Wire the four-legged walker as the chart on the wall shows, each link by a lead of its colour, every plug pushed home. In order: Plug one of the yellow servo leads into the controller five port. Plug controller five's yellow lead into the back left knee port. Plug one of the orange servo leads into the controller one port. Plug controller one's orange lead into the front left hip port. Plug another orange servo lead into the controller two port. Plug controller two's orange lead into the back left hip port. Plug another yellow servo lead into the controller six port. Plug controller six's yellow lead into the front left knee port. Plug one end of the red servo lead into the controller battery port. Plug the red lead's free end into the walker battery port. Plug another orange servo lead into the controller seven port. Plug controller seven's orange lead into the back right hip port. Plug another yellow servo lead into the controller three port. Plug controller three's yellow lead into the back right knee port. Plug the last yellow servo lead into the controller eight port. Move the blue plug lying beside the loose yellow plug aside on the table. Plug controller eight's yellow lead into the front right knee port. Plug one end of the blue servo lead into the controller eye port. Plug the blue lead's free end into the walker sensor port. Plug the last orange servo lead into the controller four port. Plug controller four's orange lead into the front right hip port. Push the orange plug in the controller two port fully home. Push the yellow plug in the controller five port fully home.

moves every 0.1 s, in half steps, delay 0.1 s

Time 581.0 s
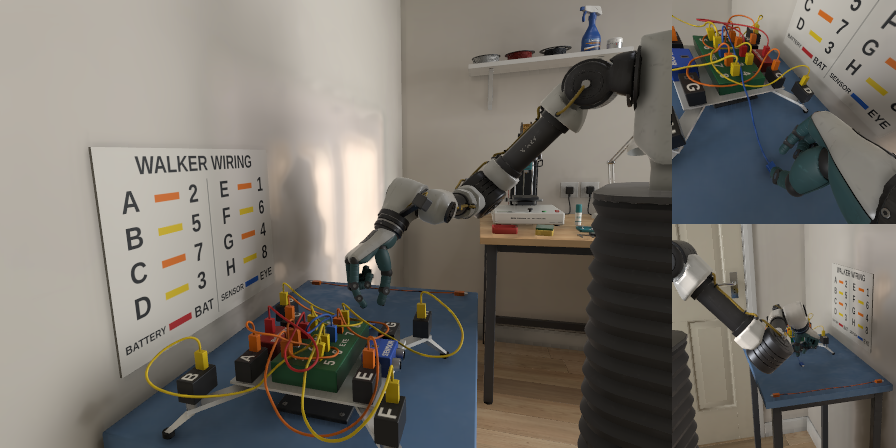C510 R513569430507597475404500474010t515529624i515564625m506543574r490540566l479539559e593529505

R501496498500498500500
hold
hold
R497488492504502500500
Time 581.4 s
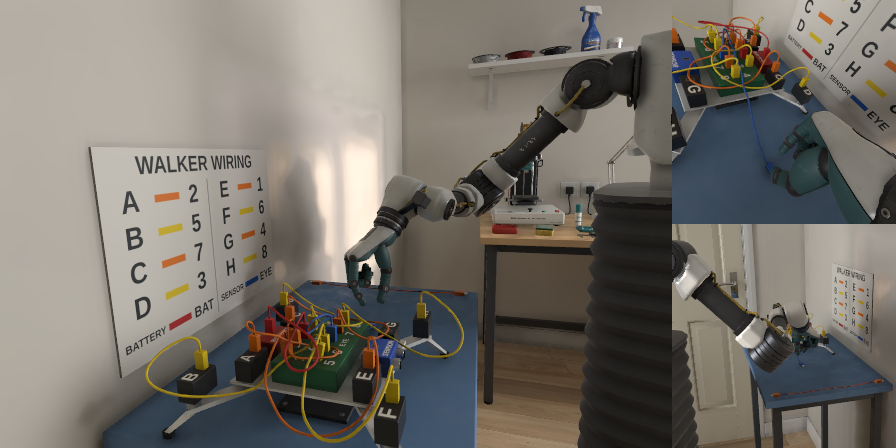C510 R513569430507597475404500473010t515529624i515564625m506543574r490540566l479539559e592528505

R492478488509506500500t500505499i500496499m500500499r500500499l500500499
R491478485520510500500t500499500i500501500m500501500r500501500l501500500
R496484489529514500500t500503499i500497499m500500499r500500499
R498488490533518500500t501507499i501494499m500500497r500500497l500501498
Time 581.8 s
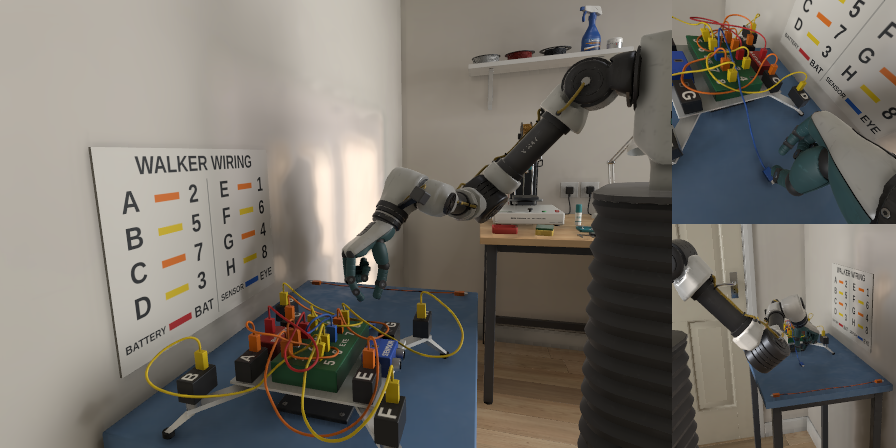C510 R511566429506598483403502478008t515531624i515564625m507544574r490540566l479539559e591531498

R500490491533518500500l500500497
R502492490535518500500m500500497r500500497l501500497
R502492490535518500500t499494502i499506502m500500502r500500502l500500502
R503492488535520500500r500500502
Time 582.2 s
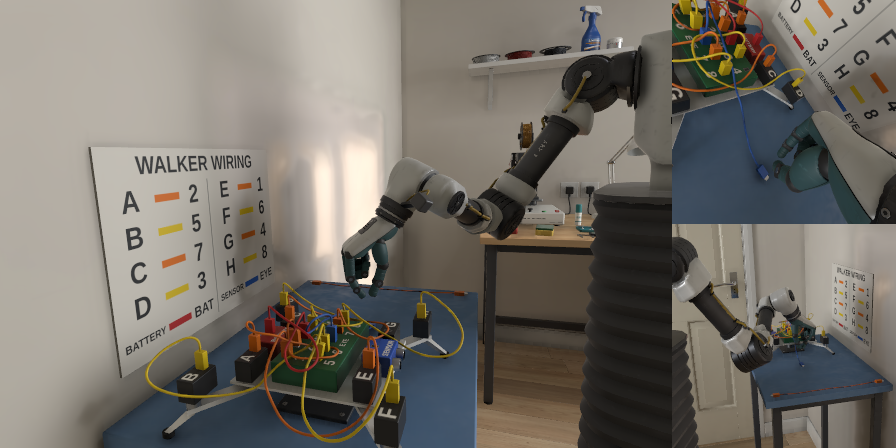C510 R511565428506600505401506491000t516537623i516557624m507543570r490540562l479539556e592538478

R503494488535518500500i499505501r500500502l500500502
R503498488537518501500m500500502r500500502l500500501
R503500488536518503500t500499500
R505504489536518503500
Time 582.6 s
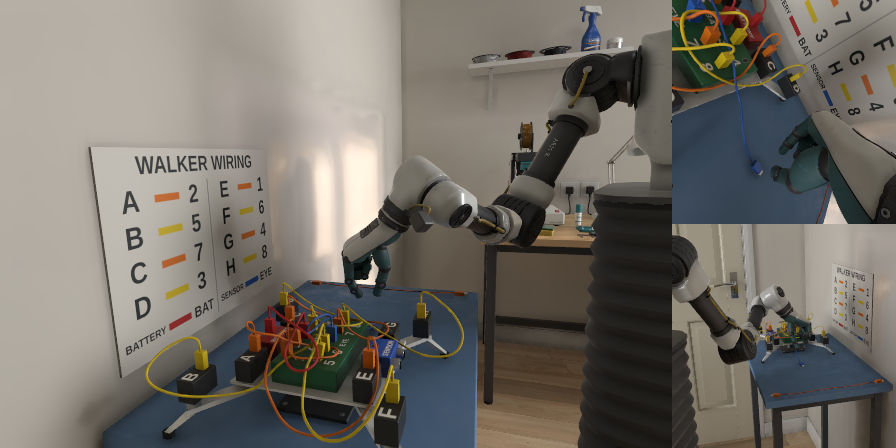C510 R511564426508596528400507506008t515531625i515564625m507543574r490540566l479539559e594539458

R504506491534518502500
R503508493534518502500
R502510495532516501500
R504514495523510502500
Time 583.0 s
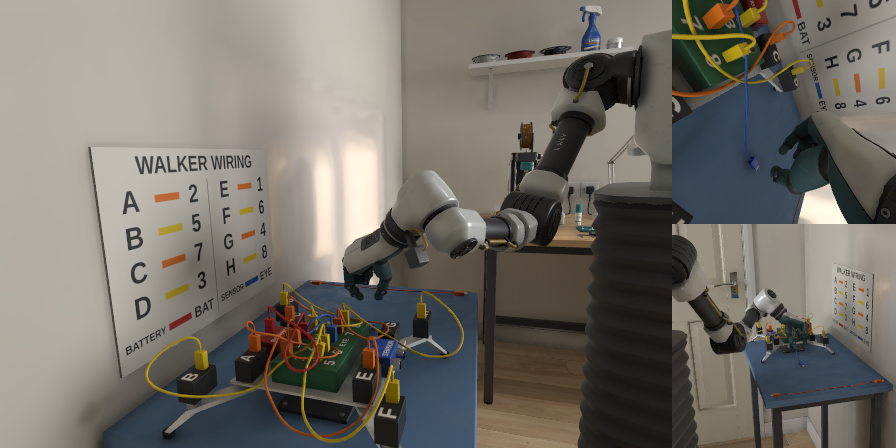C510 R511566425512585551402502521008t515530625i515564625m507543574r490540566l479539559e594535441

R503518497513506501500
R503512499
hold
hold
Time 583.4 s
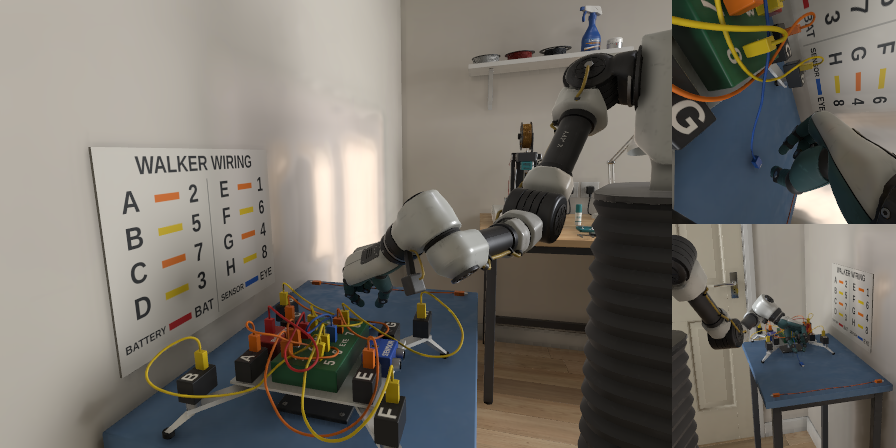C510 R511569425513582555403500523008t515530625i515564625m507543574r490540566l479539559e594533439

hold
hold
R506522511493500501500
R508546521488500503500
R507554523489500504500
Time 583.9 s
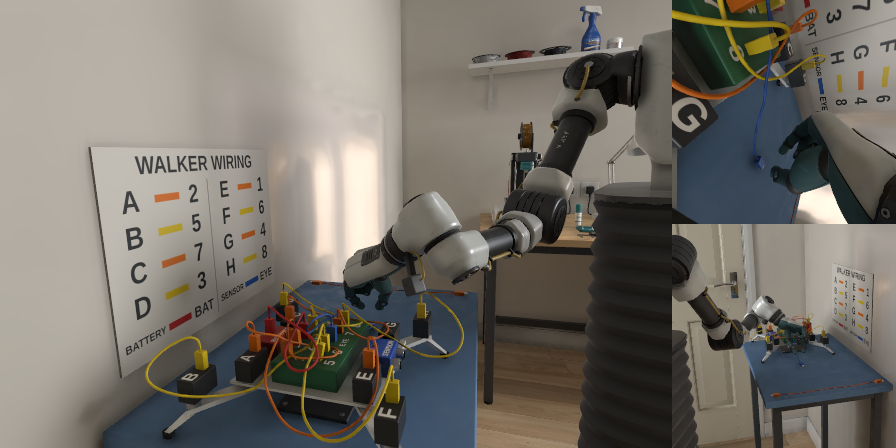C510 R512572426513584553403501523008t515530625i515564625m507543574r490540566l479539559e594534440

R505540513494500504500
R504528506
R503520503
R502506501
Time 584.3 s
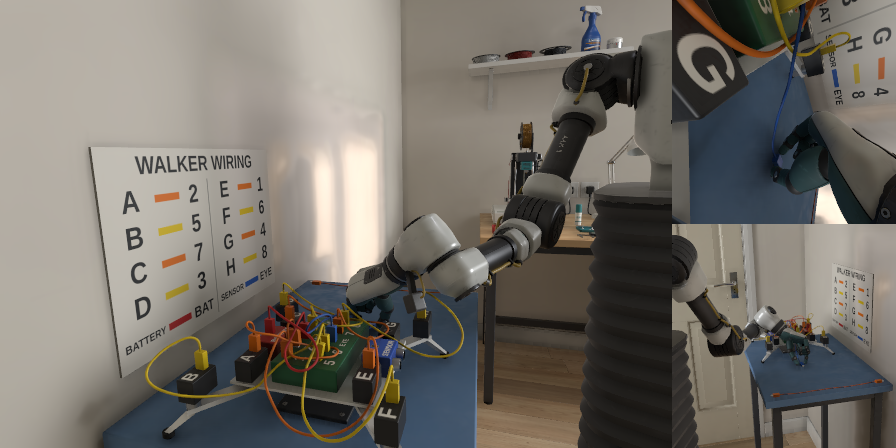C510 R512581428511586550403500523008t514530625i515564625m507543574r490540566l479539559e597537444

hold
hold
Rt501506500i500495500
hold
Rt501507500i501495500
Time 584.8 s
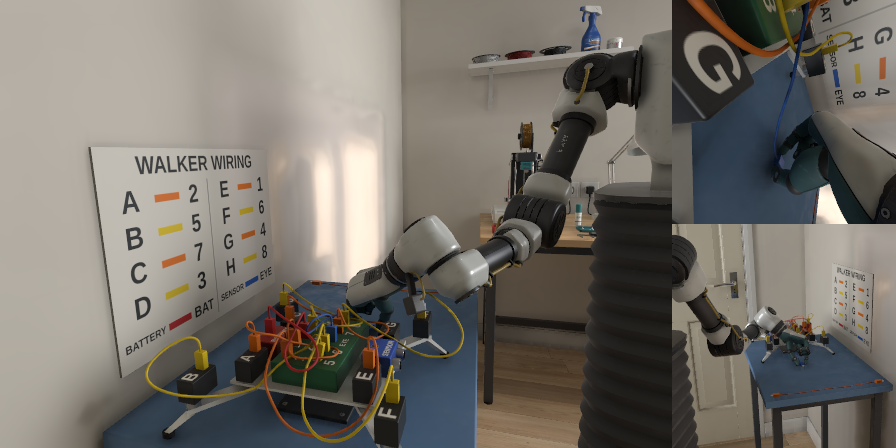C510 R512581428511586550403499523006t514532625i515563626m507543574r490540566l479539559e597537444

Rt501506500i501493500
Rt501502500i501495500
Rt501507497i501492497m500500499r500500499
Rt502513495i503487495m500500497r500500497l500500498
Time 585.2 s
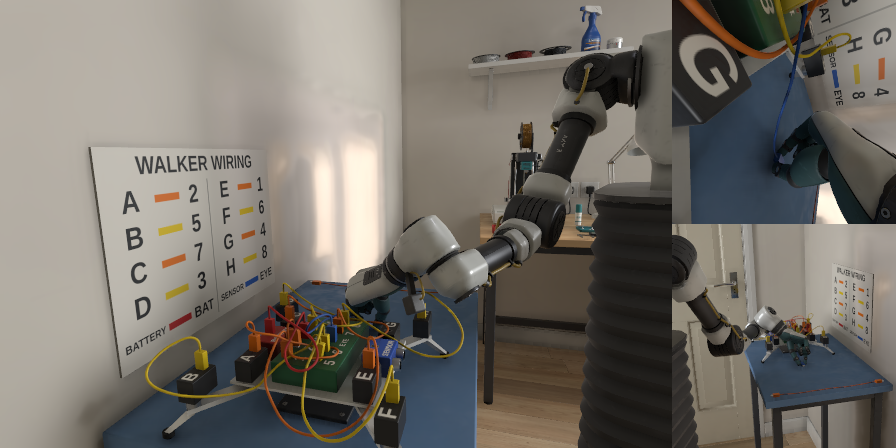C510 R512581428511586550403499523001t514536625i515561627m507543574r490540566l479539559e597537444

Rt502517494i503482493l501500497
R506502501t502515495m500500497r500500497
Rm500500497r500500497l501501498
Rm500500497r500500497l500500498
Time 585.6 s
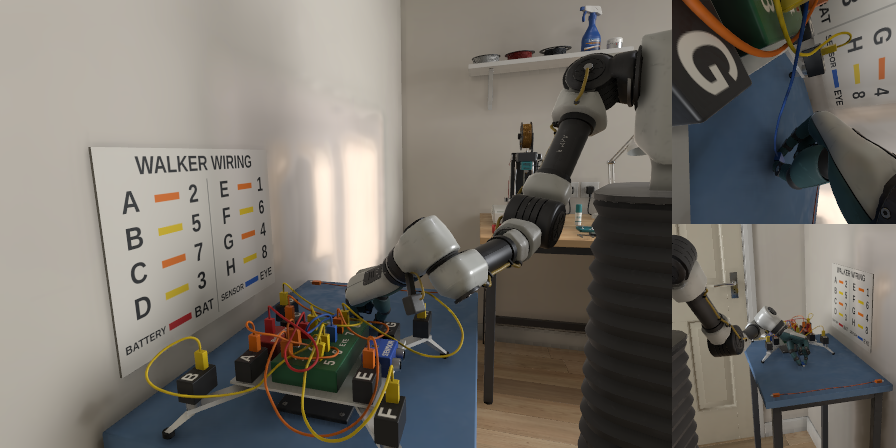C510 R512581429511586550403499523000t515538624i515560626m507544571r490540563l479539557e597537444

Rm500500497r500500497l500500498
hold
Rm500500497r500501497l500501498
R504494500
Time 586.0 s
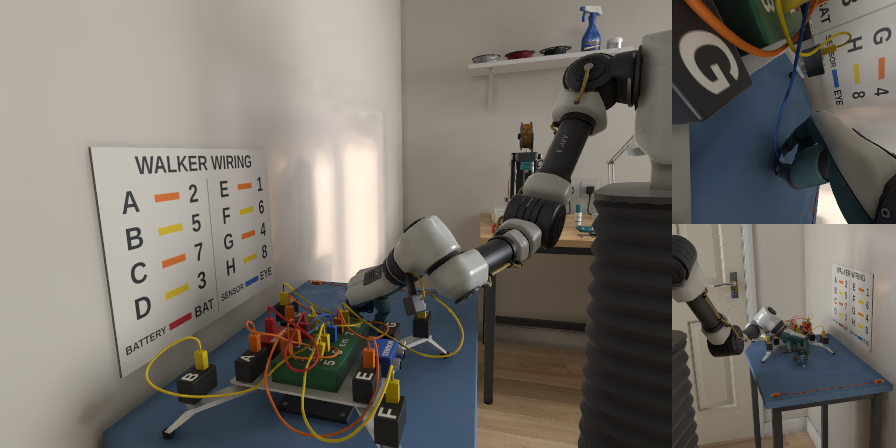C510 R512581428511586550403499523000t515538624i515560626m507544568r491540559l479540554e597537444

R505482498t501515495m500500497l500501498
R501458487498500499500m500500497r499501498l500501498
R497430472495500502500t501511497i502487496m500501498
R491410457489500504500t501507498i501491497r499501499
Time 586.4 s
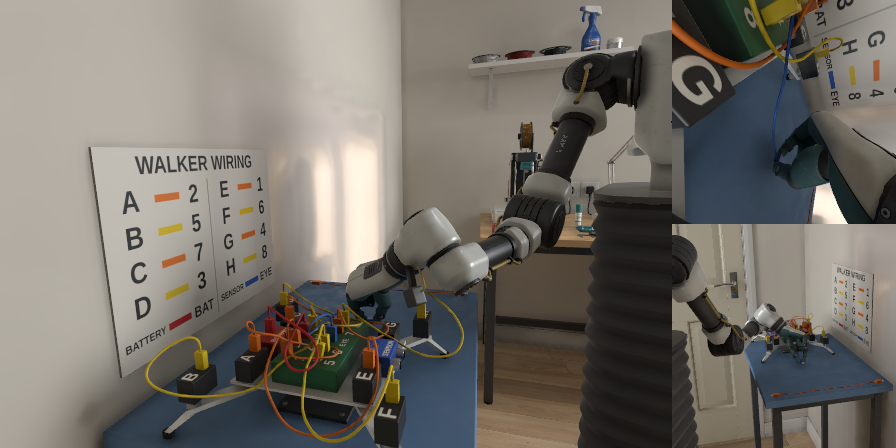C510 R512576427511586549403500523000t514537624i516560626m507544564r490541557l478541551e596537444

R490404449485502504500i501492497r500501500
R489402442482502505500l500500501
R489408440481500507500m500500501r500501501
R489408436479500508500
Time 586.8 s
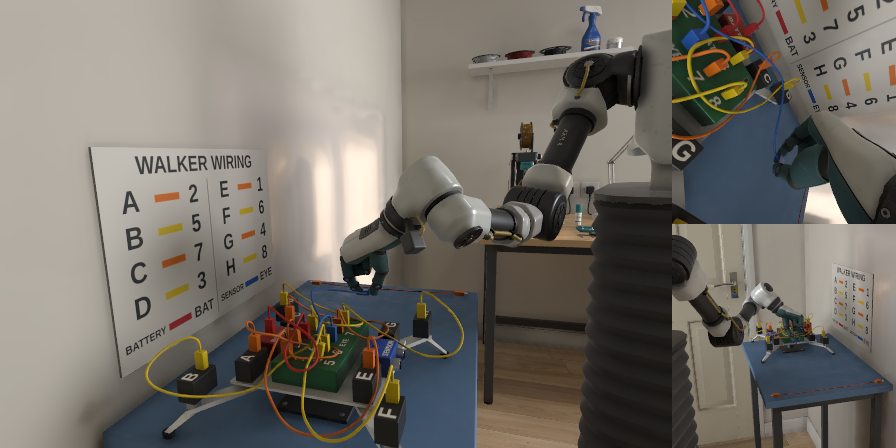C510 R509556414508592538403498524001t514536625i516560625m507545564r490542557l478542552e592530436

R489412436477500507500
R489412436475500506500
R489414436474500508500
R488412433474500510500
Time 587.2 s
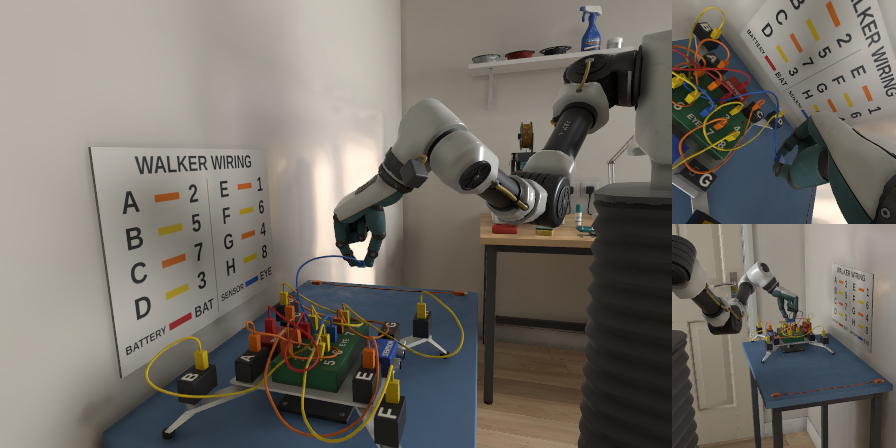C510 R506541402504597524403498524001t514536625i516560625m507545564r490543557l478542552e589524429

R489416432474500510500
R492416431474500510500
R492416431474502510500
R492418431475502511500
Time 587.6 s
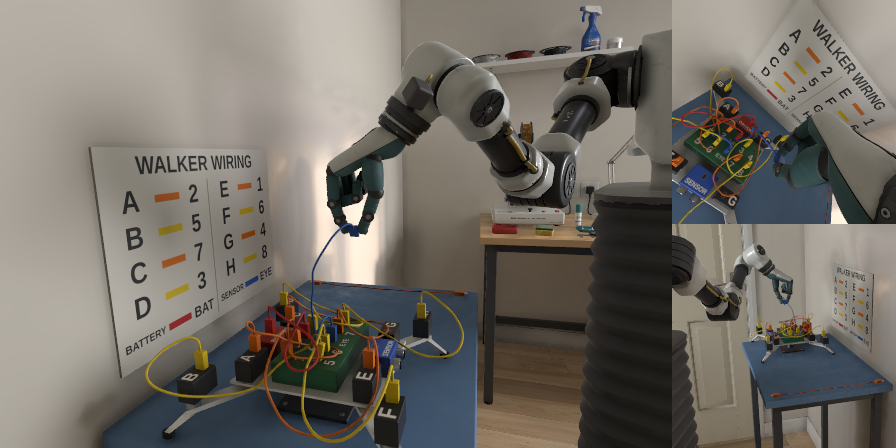C510 R503523386496600504403495526001t514536625i516560625m507545564r490543557l478542552e587512419

R493420429475502511500
R493420427475502511500
R496422426476504509500
R499428420476504509500
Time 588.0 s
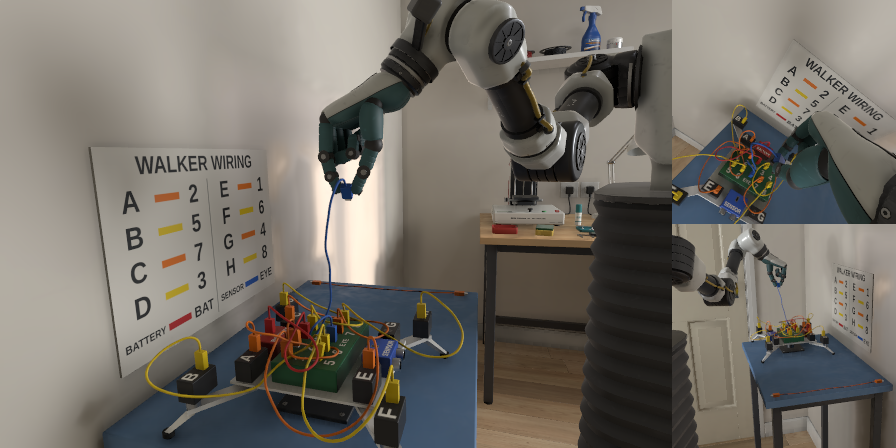C510 R501509372490599489404493528001t514536625i516560625m507545564r490543557l478542552e586504414

R501438415477506507500
R505468417477506507500t502509497i501492498
R510518430479506508500t502510497i501491498
R514568460479504508500t503512496i502489497m499500499r500500499l501500499
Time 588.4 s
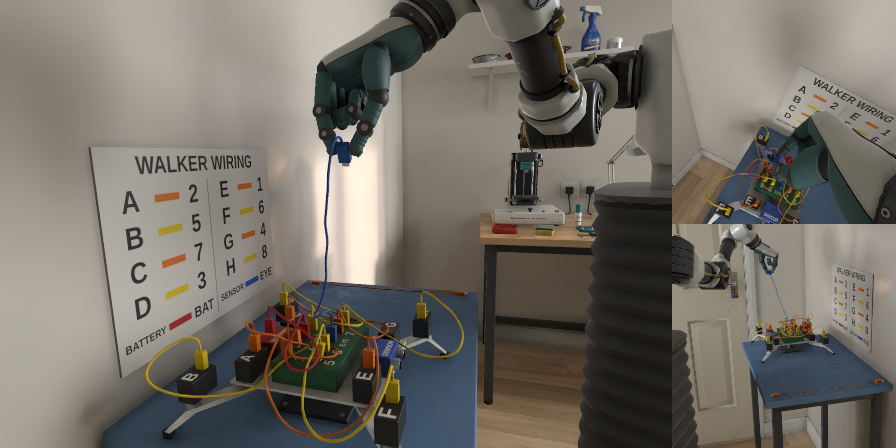C510 R500500355485596475406494533001t514537625i515560626m507545564r490543557l478542552e587490407

R514592498480506506500t502509497i502490497
R516598527480506506500t501507497i501491497
R518596543482506505500t501507498
R521596551484504506500t501508498i501492498m500500501r500500501l500500501
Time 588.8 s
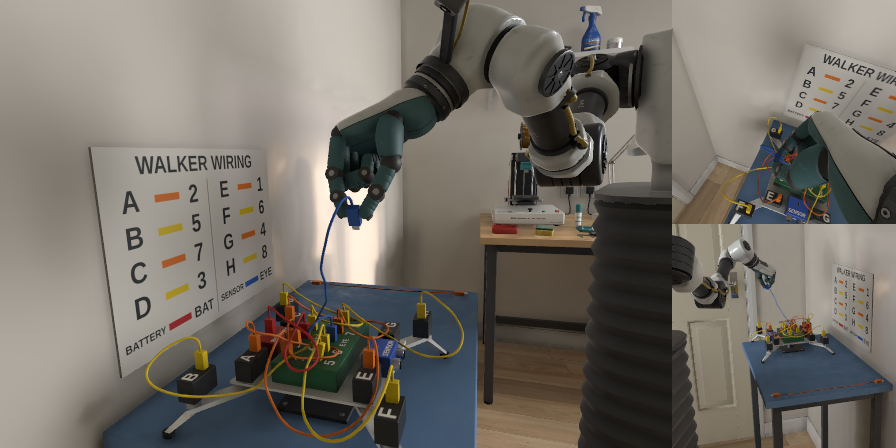C510 R503518354479590462407494537001t515536624i516559626m506545563r490542556l478542551e592506410

R521592556484504506500i501493498
R521594556485504504500
R520594553485502504500
R519588546489502504500
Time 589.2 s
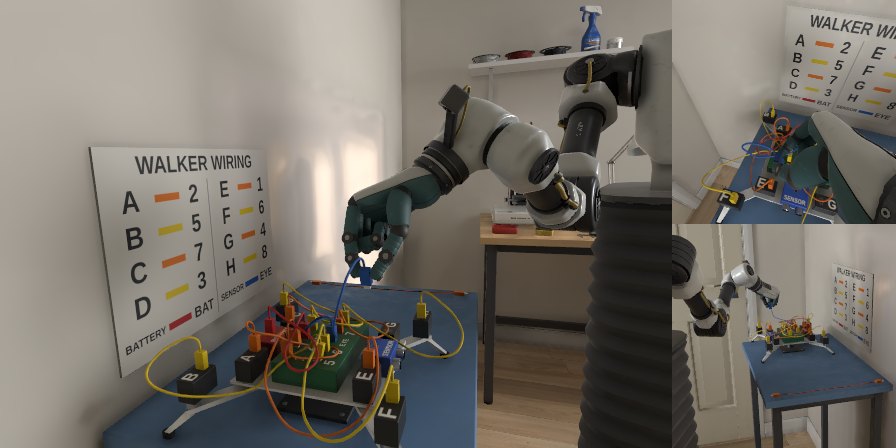C510 R506538365475585453409496540001t515536625i516560626m506545564r490542557l478542552e599526422

R515578535
R510560522
R506540511500500500500
R503520503
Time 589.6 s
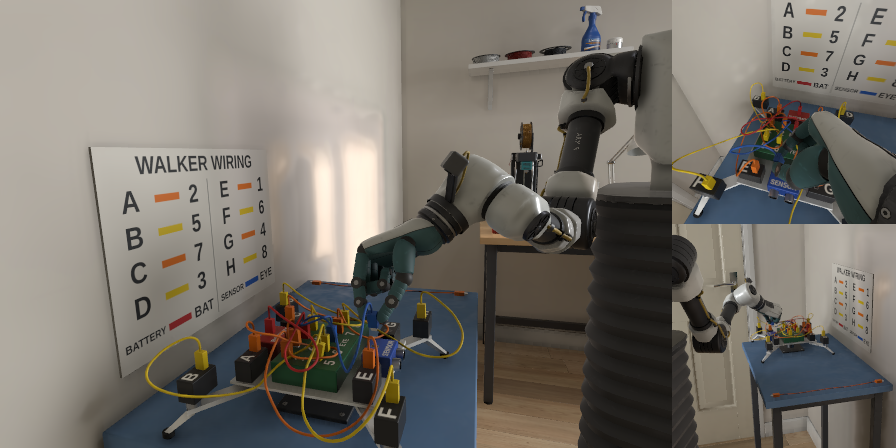C510 R508553371474583451409496541001t515536625i516560626m506545564r490542557l478542552e605536432

hold
hold
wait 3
R504494502
hold
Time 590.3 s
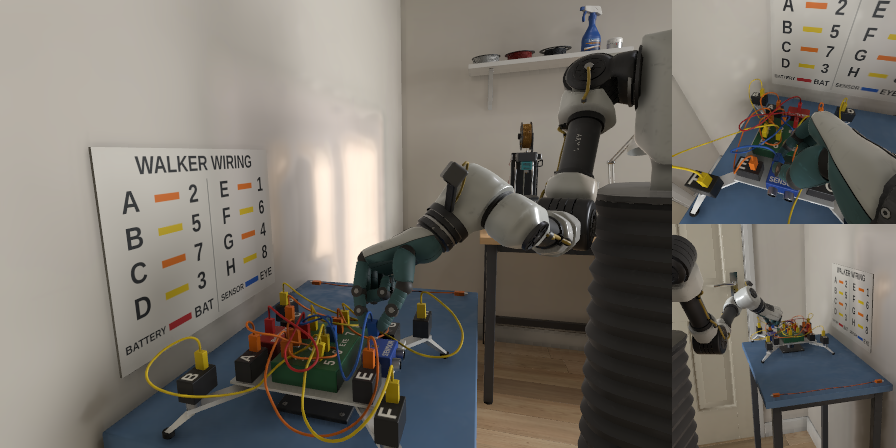C510 R508555371474583451409496541001t515536625i516560626m506545564r490542557l478542552e605537433

hold
hold
R504502502
R503508503500498500500
R503512503
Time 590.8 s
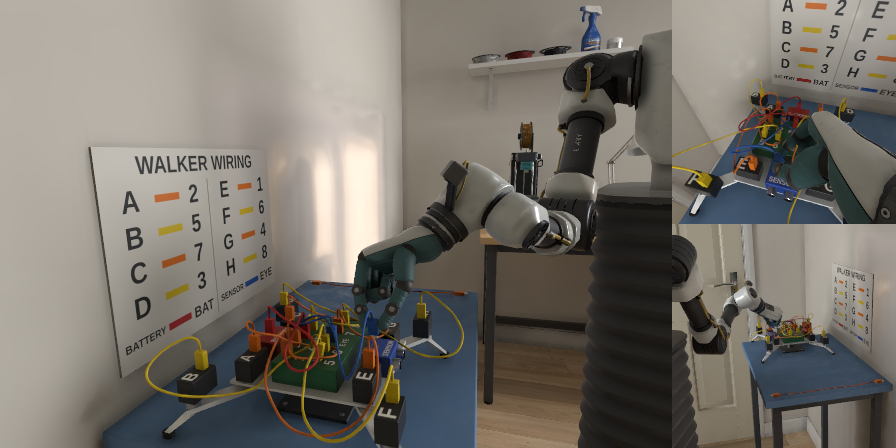C510 R508555372474583451409496541001t515536625i516560626m506545564r490542557l478542552e605537433

R502510505499498502500
R505510504499498502500
R505508504
R505504504
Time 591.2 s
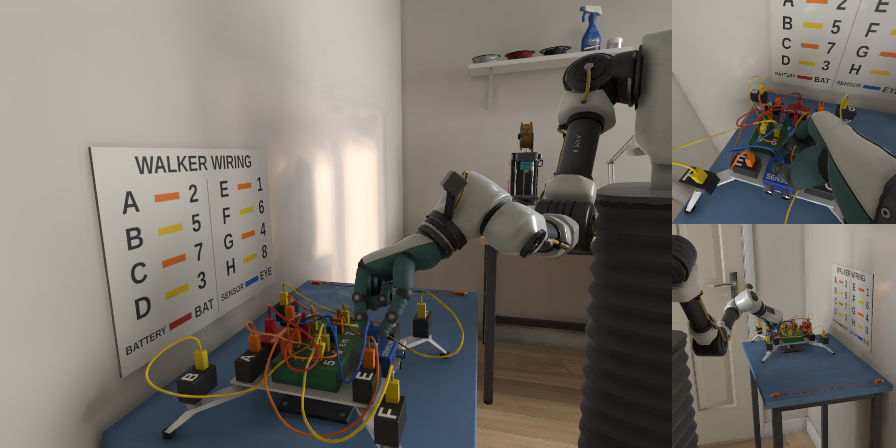C510 R509558373474583450408495540001t515536625i516560626m506545564r490542557l478542552e606539435

R506500507
R505498509t500509497i501491497
R505500509t501510497i502489497m500500499r500500499l500500499
Rt501512496i502488496
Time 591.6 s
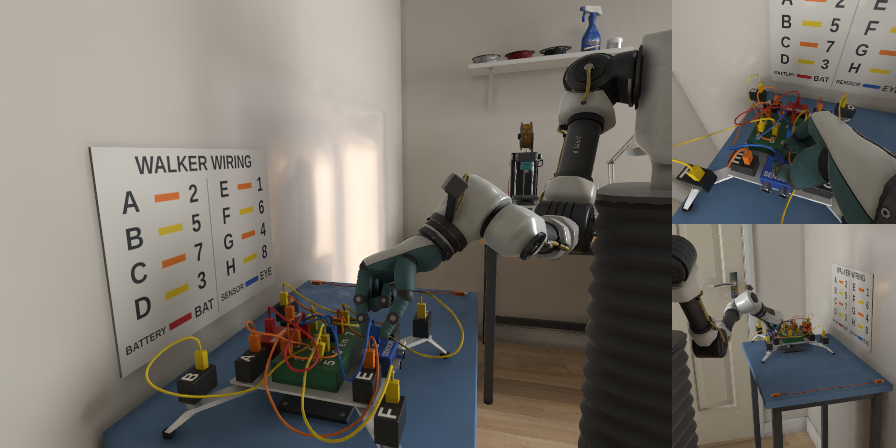C510 R509559374474582450408495540001t515536625i516560626m506545564r490542557l478542552e606539437

Rt500514495i502486495r500501499
Rt500515495i502485495
Rt501517494i503484494
hold
